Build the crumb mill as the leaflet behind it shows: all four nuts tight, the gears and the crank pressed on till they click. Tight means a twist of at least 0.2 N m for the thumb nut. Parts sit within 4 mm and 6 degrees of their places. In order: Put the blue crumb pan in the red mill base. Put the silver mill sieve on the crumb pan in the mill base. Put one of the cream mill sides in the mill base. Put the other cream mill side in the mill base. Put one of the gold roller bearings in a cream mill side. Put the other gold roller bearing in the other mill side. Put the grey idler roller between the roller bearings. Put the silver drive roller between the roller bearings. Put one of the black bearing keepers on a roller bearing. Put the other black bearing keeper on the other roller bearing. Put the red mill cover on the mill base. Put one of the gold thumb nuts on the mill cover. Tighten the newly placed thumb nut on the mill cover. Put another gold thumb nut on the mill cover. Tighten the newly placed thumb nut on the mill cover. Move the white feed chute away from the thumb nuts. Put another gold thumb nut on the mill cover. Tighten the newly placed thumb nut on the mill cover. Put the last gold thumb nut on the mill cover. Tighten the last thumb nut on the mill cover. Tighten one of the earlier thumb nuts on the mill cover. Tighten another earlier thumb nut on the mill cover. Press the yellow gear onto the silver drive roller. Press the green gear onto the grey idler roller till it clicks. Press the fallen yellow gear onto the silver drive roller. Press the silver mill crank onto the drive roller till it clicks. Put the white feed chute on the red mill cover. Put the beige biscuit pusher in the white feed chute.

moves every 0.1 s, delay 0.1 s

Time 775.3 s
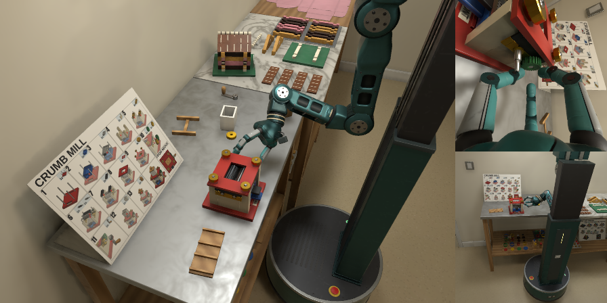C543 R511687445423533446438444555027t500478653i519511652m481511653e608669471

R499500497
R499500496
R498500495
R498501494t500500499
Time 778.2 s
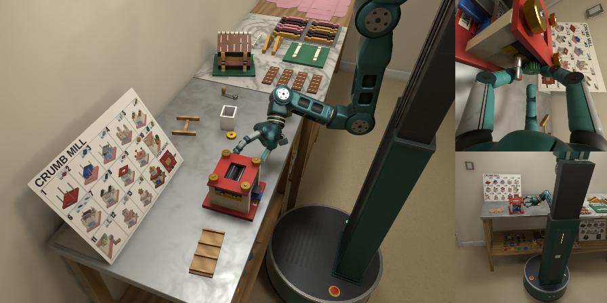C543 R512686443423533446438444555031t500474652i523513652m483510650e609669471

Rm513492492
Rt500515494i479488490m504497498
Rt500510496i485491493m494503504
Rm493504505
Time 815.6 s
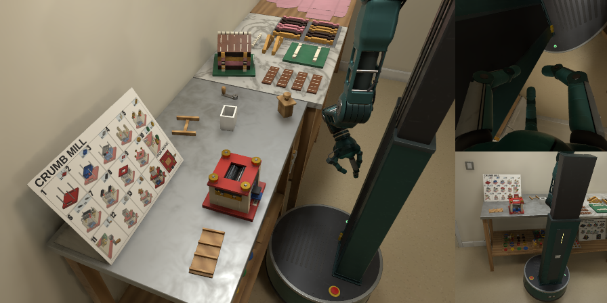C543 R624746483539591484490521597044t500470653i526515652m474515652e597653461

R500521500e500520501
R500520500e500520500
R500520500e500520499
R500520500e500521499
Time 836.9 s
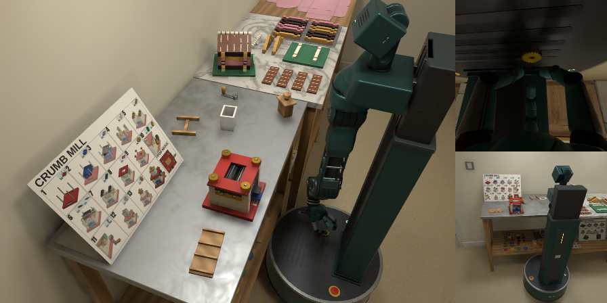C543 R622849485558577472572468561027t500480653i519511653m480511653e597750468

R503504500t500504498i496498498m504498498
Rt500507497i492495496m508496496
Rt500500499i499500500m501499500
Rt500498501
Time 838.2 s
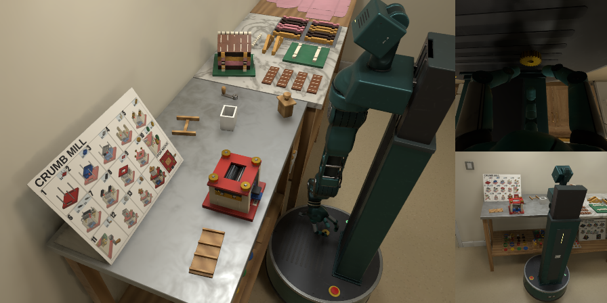C543 R623850485558577472572468561047t500468652i528516653m472516652e597750469

R499500500
R498501500500501500500
R499505500
R500509500
R500509500
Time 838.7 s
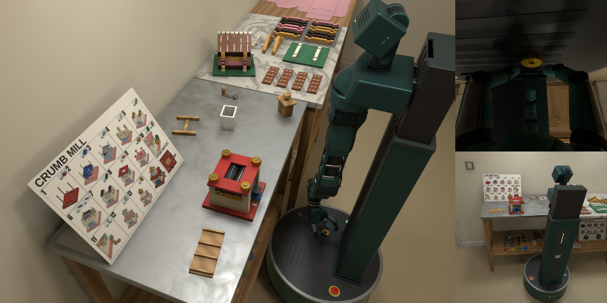C543 R623852485558577472573468561048t500468652i528516653m472516652e598750472

R500500500t500502500i497499500m502499500
Rt500508500i493496500m507496500
Rt500506500i495497500m505497500
Rt500503499i495497498m504497499
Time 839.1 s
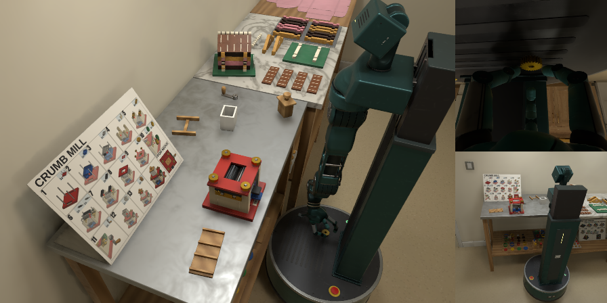C543 R623852485558577472573468561037t500474652i523513653m477514652e598750472

Rt500503499i495497498m504497498
Rm504497498
Rt500507498i492495497m508495497
Rt500510496i488493494m512493494
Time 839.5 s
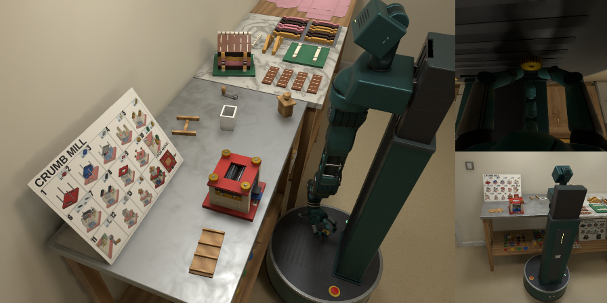C543 R623852485558577472573468561028t500477651i519511651m481511650e598750472

Rt500499501i502501502m497501502
Ri505503503m495503503
Rt500501500i498499500m502499500
Rt500500501i502501502m499501502
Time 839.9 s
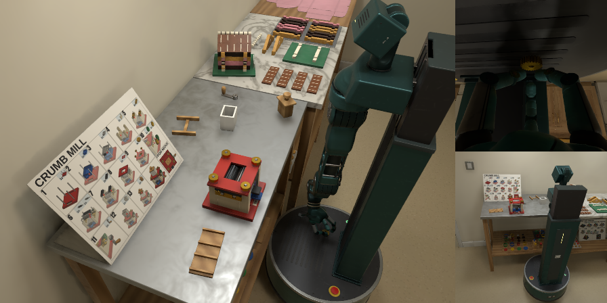C543 R623852485558577472573468561025t500478651i517510651m482510651e598750472

Rt500502500i498499500m502499500
Rt500503499i495497498m504498498
R500499500t500500499i498499498m501499498
R500498500t500492501i507504501m493504501
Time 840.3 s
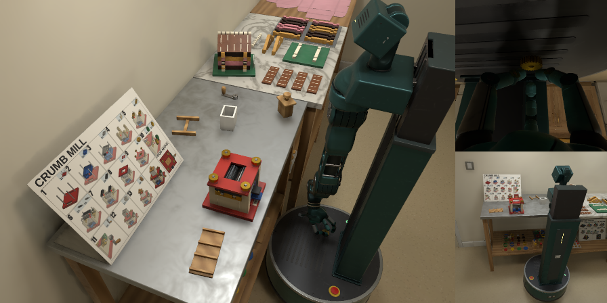C543 R623852485558577472573468561015t500482650i512507649m487508649e598750472

Rt500487502i515508503m487508503
Rt500489502m488507503
hold
hold
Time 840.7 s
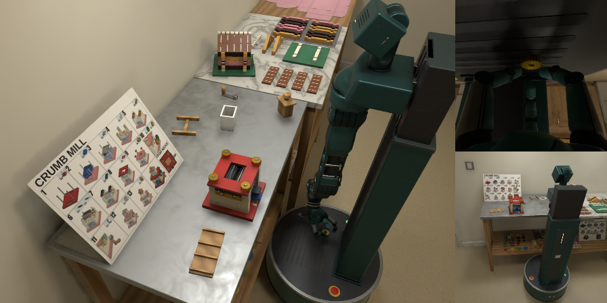C543 R623852485558577472573468561042t500470652i525514652m475515652e598750472

Rt500503500i498499500m502499500
Rt500505500i496498500m504498500
Rt500505500
Rt500504500i497498500m504498500
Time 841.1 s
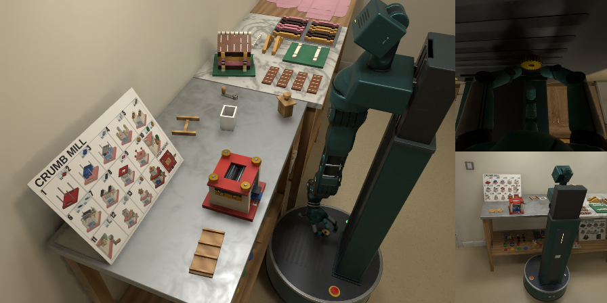C543 R623852485558577472573468561037t500473653i523513652m476514652e598750472

Rt500504498i495497498m505497498
Rt500501500i499499500m501499500
Rt500503499i497498499m504498499
Rt500507498i492495497m509495497
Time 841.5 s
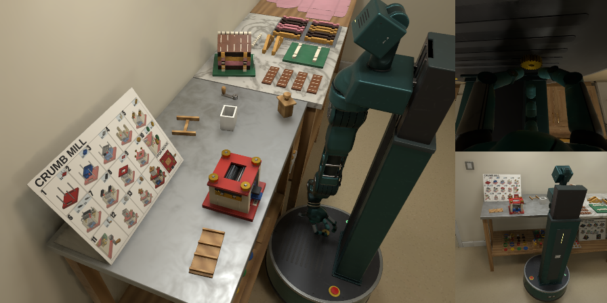C543 R623852485558577472573468561029t500477652i519511651m480511651e598750472

Rt500501500i499500500m501500500
Rt500497502i503502502m497502502
Rt500495502
Rt500495500i505503501m495503501
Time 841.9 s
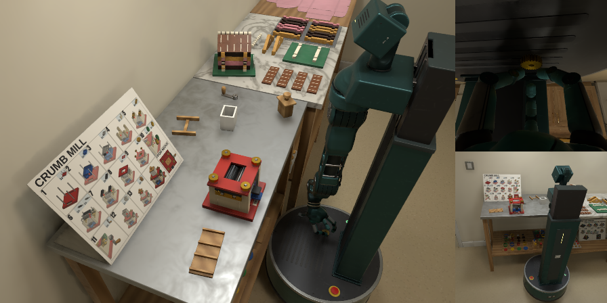C543 R623852485558577472573468561030t500477653i520511652m480511652e598750472

Rt500492500i507504500m493504500
hold
hold
hold
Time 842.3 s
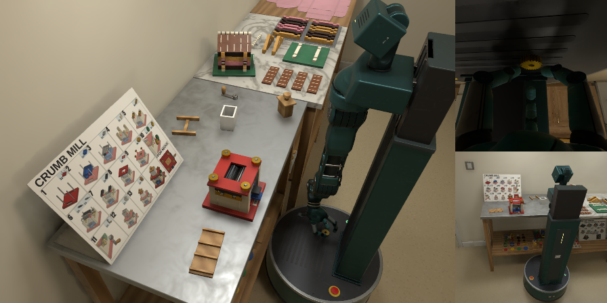C543 R623852485558577472573468561045t500469653i526515652m474515652e598750472

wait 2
R499501501
R498503501500499500500
R498503501
R499503500
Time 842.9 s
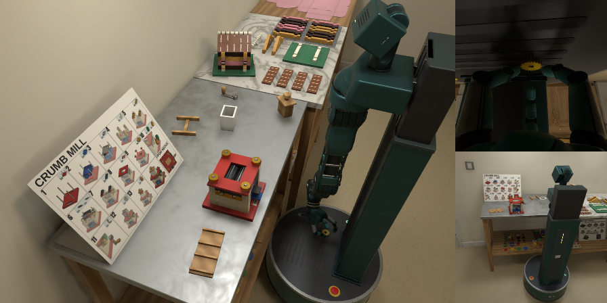C543 R622853485558577472572468561045t500469653i527515652m473515652e598750473

R500503501
R500503501
R500502500
R500501499
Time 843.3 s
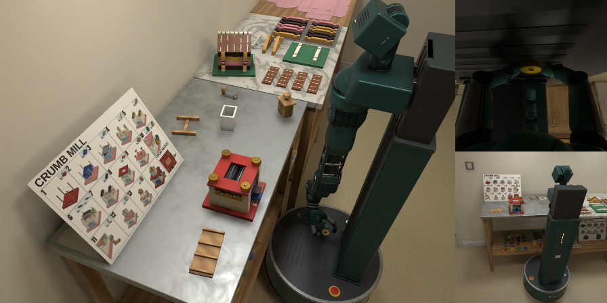C543 R622854485558577472572468561045t500469653i527515652m473515652e598750474

hold
R500501500
Rt500503500i498499500m502499500
Rt500509500i493496500m507496500
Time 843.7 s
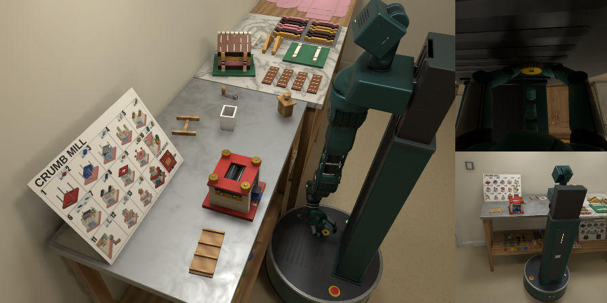C543 R622854485558577472572468561045t500469653i526515652m474515652e598750475

Rt500502499i498499499m502499499
Rt500507497i491495496m509495496
Rt500513494i483490492m515491492
Rt500517493i479488490m519489490
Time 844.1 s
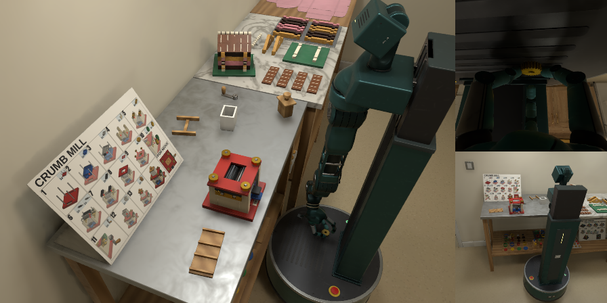C543 R622854485558577472572468561032t500474652i523513651m484510649e598750475

Rm513493494
Rt500517493
Rm501499500
Rm500500501
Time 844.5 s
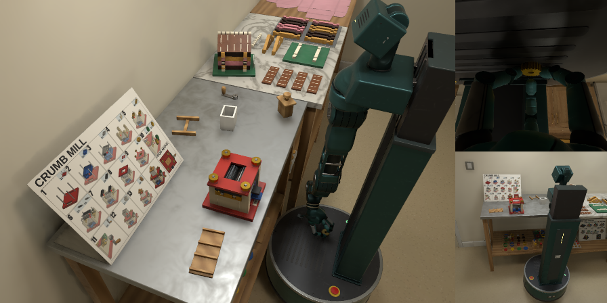C543 R622854485558577472572468561022t500474652i522513651m495503644e598750475

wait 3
R500498500
R500496500
R500493500
R500489500
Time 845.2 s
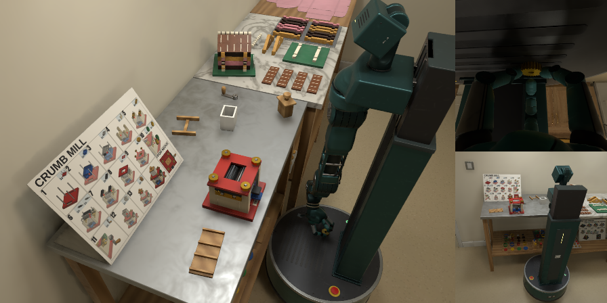C543 R622853485558577472572468561021t500474652i522513651m496503644e598750472

R500485500
R500483499
R500485499
R500489500
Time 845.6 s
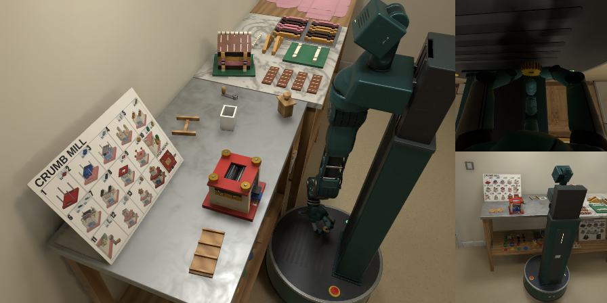C543 R622846485558577472572468561021t500474652i522513651m496503644e597749465

R500494500
hold
hold
hold
hold
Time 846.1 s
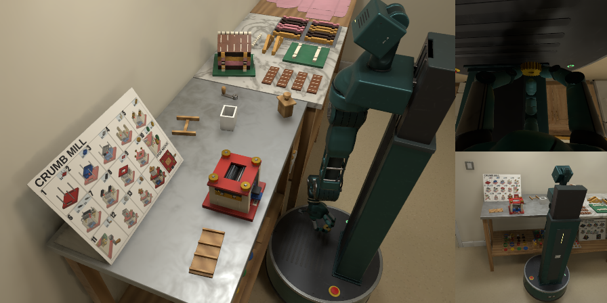C543 R622844485558577472572468561021t500474652i522513651m496503644e597749464

hold
R500500501
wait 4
R500497500
R500494500e500493501
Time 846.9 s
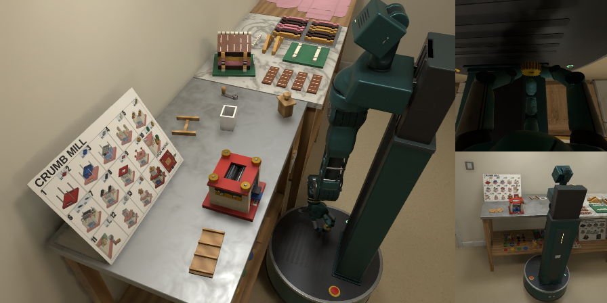C543 R622844485558577472572468561021t500474652i522513651m496503644e597749464

R500490500e500488503
R501487500e500486502
R500485500e500485501
R500481500e500481501
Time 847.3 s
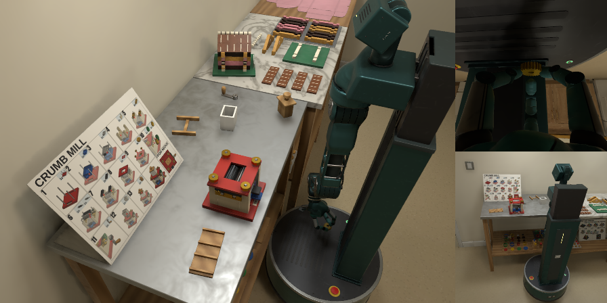C543 R622839485558577472572468561021t500474652i522513651m496503644e597743464

R500478500i481488491e500479500
R500476500i481488491e500479498
R500473500i481487490e500479496
R500475499i480487490e500479497
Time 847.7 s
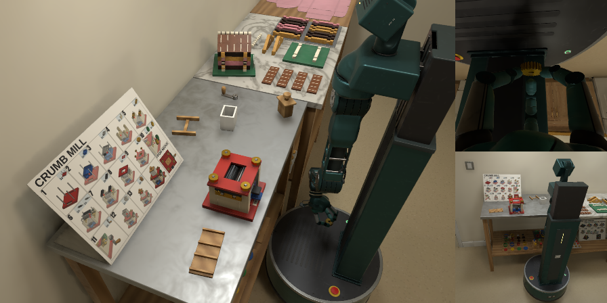C543 R622829486558577472572468561022t500474652i523513651m496503644e597734463

R500479499i480487490e500479500
R500479500i480487490e500479501
R500479501i481487490e500479501
R500479500i481487490e500479501
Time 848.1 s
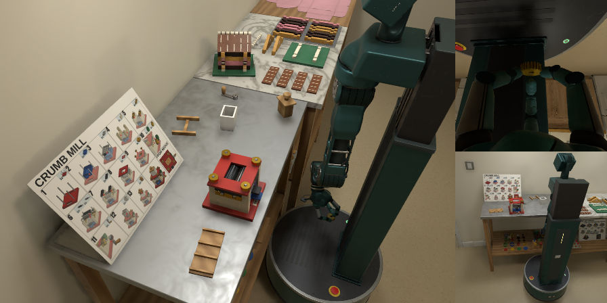C543 R622819485558577472572468561021t500474652i522513651m496503644e597725463

R500479500i481487490e500479501
R500478500i481487490e500479500
R500480500i481487490e500479501
R500479500i481487490e500479501
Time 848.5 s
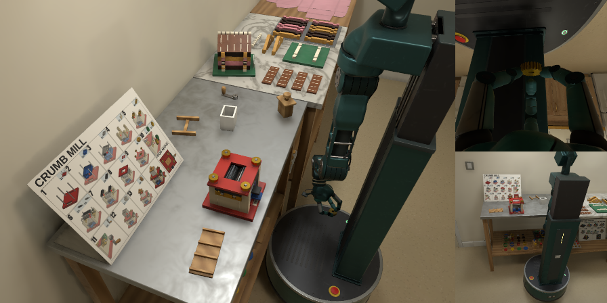C543 R622810485558577472572468561021t500474652i523513651m496503644e597715463

R500479500i481487490e500479501
R500478500i481487490e500479500
R500479500i481487490e500479501
R500479500i481487490e500479500
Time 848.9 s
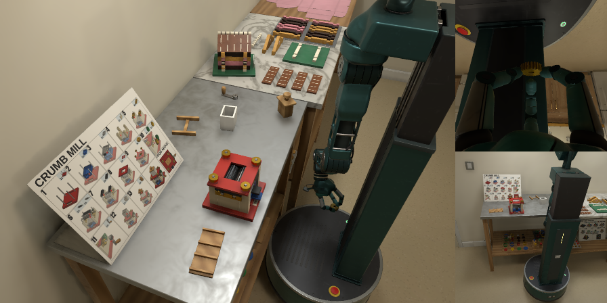C543 R622799485558577472572468561021t500474652i523513651m496503644e597706463

R500479500i481487490e500479500
R500479500i481487490e500479501
R500479500i481487490e500479501
R500479500i481487490e500479501
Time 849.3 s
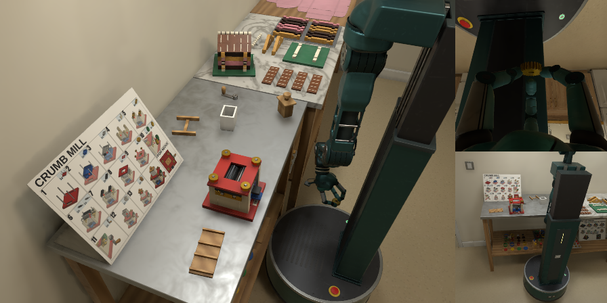C543 R622790486558577472572468561021t500474652i523513651m496503644e597696463

R500478500i481487490e500479500
R500479500i481487490e500479500
R500479500i481487490e500479500
R500479500i481487490e500479501
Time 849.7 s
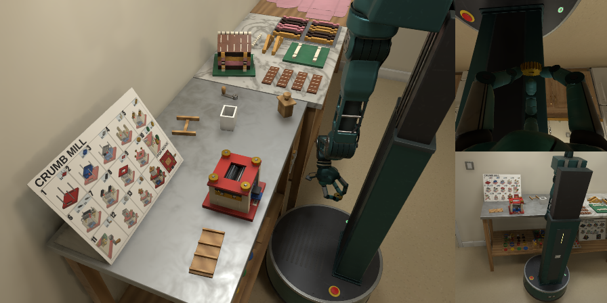C543 R622781485558577472572468561021t500474652i523513651m496503644e597687463

R500479500i481487490e500479501
R500479500i481487490e500479500
R500478500i481487490e500479500
R500479499i481487490e500479500
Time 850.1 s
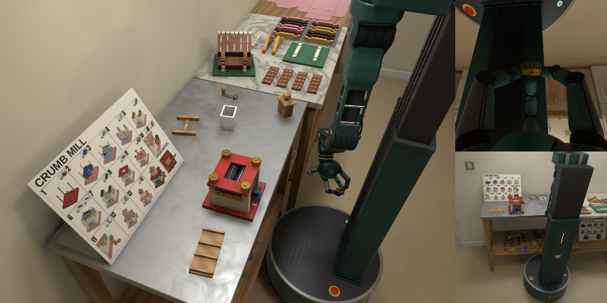C543 R622771486558577472572468561021t500474652i523513651m496503644e597678463

R500478500i481487490e500479500
R500479500i481487490e500479501
R500479500i481487490e500479501
R500478500i481487490e500479500
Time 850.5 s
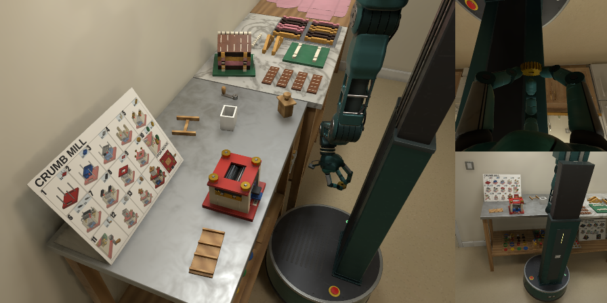C543 R622763485558577472572468561021t500474652i523513651m496503644e597669463

R500479500i481487490e500479501
R500479500i481487490e500479501
R500479500i481487490e500479501
R500479500i481487490e500479501
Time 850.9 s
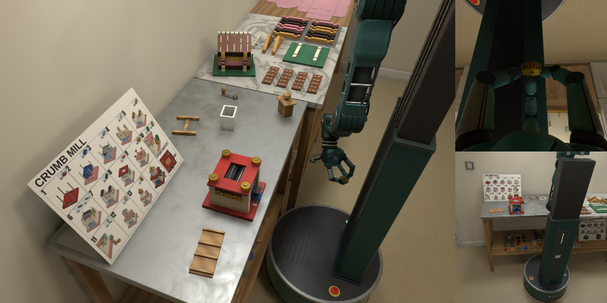C543 R622754486558577472572468561021t500474652i523513651m496503644e597659463

R500482500i481487490e500479503
R500484500i481487490e501480505
R500487500i481487490e500484503
R500491500i481487490e500490501
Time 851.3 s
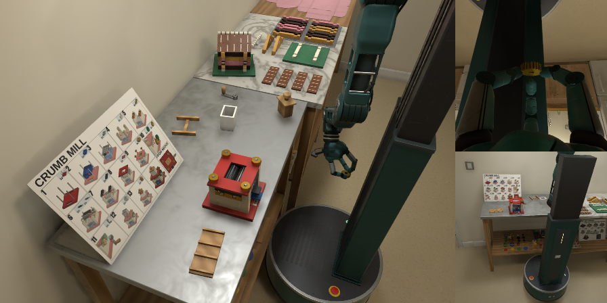C543 R622746485558577472572468561021t500474652i523513651m496503644e597651464

R500494500i481487490e500495500
Ri481487490
Ri481487490
Ri481487490
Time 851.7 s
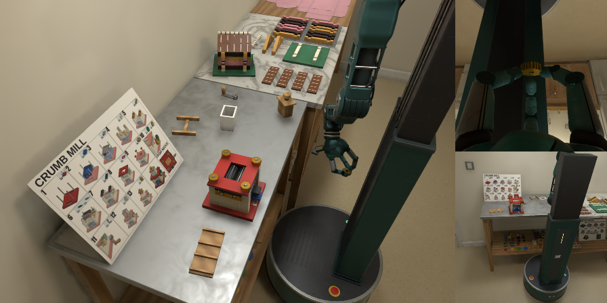C543 R622745485558577472572468561021t500474652i523513651m496503644e597649465

Ri481487490
Ri481487490
R500499501i481487490
R498494507502503501500i481487490
R496488516505507503500i481487490
R495483523508509505500i481486490
R494479528510510506500i481486490
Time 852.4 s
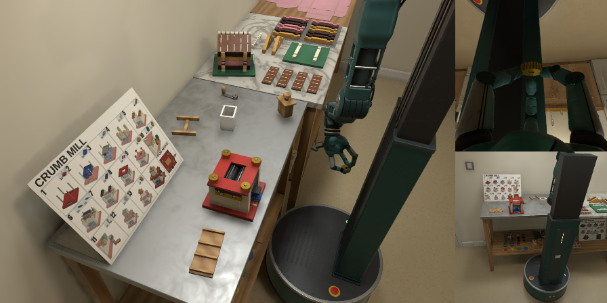C543 R621741490554580472577467555021t500474652i523513651m496503644e596649463

R493475532511509508500i481486490
R494472535513508508500i481486490
R494469536514506508500i481486490
R493466537515504508500i481486490
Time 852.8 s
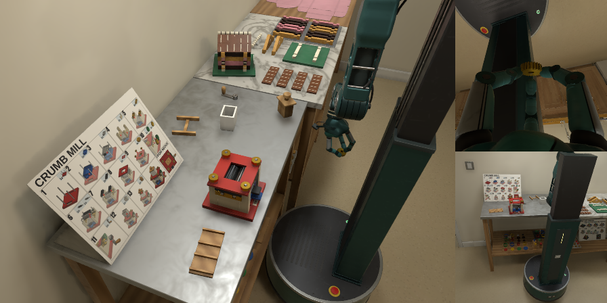C543 R617728507539591484588469537021t500474652i523513651m496503644e595649462

R492465536516501508500i481486490
R490465535516498508500i481486490
R488465532516496507500i481486490
R487465530516494507500i481486490
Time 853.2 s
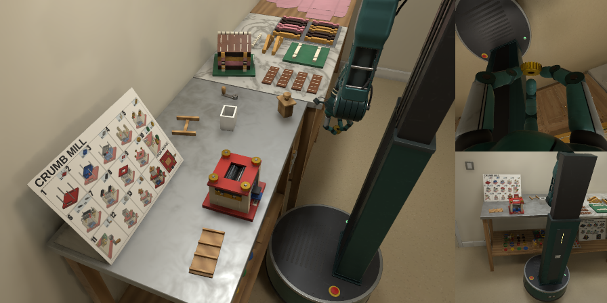C543 R613715521528596504591472531021t500474652i523513651m496503644e594649461

R484467528515492507500i481486490
R482468526514491506500i481486490
R480469523514490505500i481486490
R478471520513489505500i481486490
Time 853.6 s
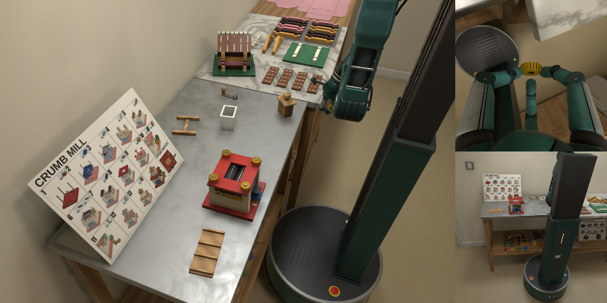C543 R605698534516594530589473537021t500474652i522513651m496503644e594649460

R476473517512488506500i481486490
R475474516512487506500i481486490
R473476513511486505500i481486490
R471478511511485505500i481486490
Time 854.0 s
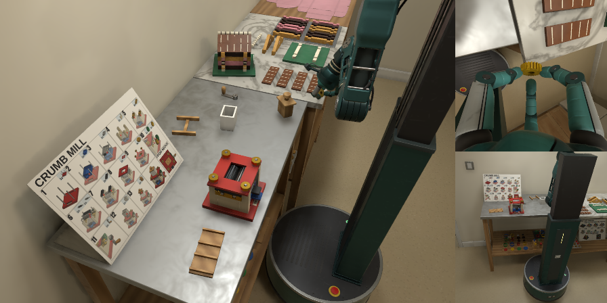C543 R595688541503589546584473547021t500474652i522513651m496503644e595649460

R470480508510485505500i481486490
R469482505509485505500i481486490
R468484502508485505500i481486490
R468485500508484505500i481486490
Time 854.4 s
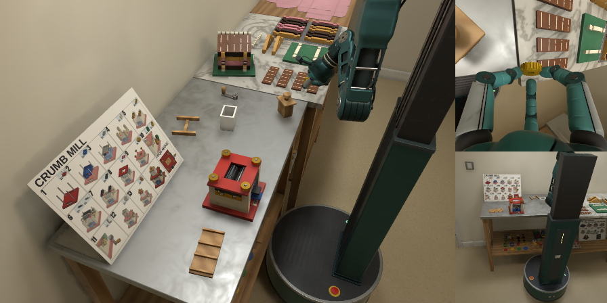C543 R581679544485581557574471561021t500474652i522513651m496503644e597649460

R467486498507484505500i481486490
R467488495506484505500i481486490
R467490493506483505500i481486490
R467492490506483505500i481486490
